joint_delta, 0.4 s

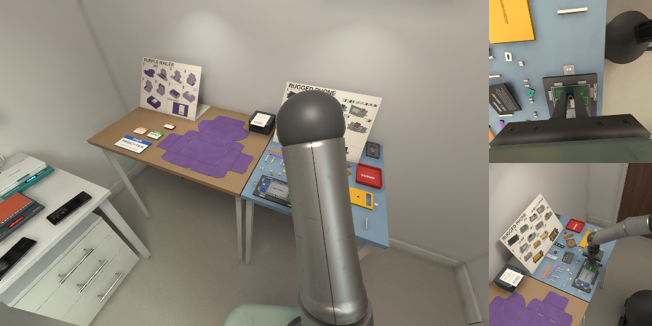R joints -22 36 -32 110 29 41 82, 523 -25 41, 0 0 -100, -94 33 0, 13. Torso joints 526. Base. Camera 14 156 691, 71 5 -70, 7 -100 0

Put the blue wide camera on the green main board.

R505507505499505494496494
